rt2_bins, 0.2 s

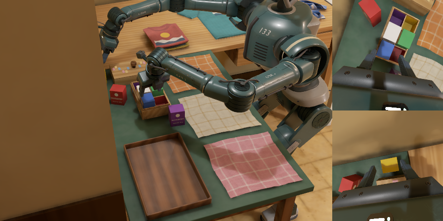R 702 -266 111, 47 0 -88, 3 -100 1, 69. L 554 26 119, 7 -41 -91, -98 -17 0, 62. Base. Camera 834 1271 1062, -20 -75 -63, -96 29 -3

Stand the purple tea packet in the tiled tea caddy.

0 128 128 128 128 128 128 96 122 134 129 129 129 151 111 128 128 128
